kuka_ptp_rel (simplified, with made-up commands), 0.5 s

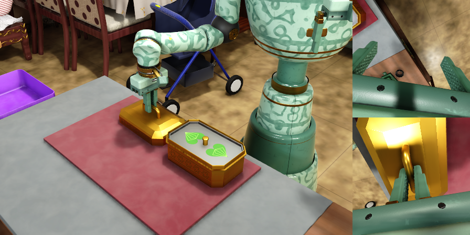R joints -6 -4 58 108 142 123 -140, 158 -487 77, 0 0 -100, 65 -76 0, 11. L joints 90 10 -91 105 123 -109 130, 348 -22 356, 0 0 -100, 0 100 0, 110. Torso joints 478. Base. Camera 1198 -446 750, -82 3 -57, 4 100 -1

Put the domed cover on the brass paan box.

R: PTP_REL {A1 -6.76, A2 7.03, A3 -5.48, A4 10.90, A5 -3.84, A6 19.78, A7 -2.39}
R: GRIP(0.0)
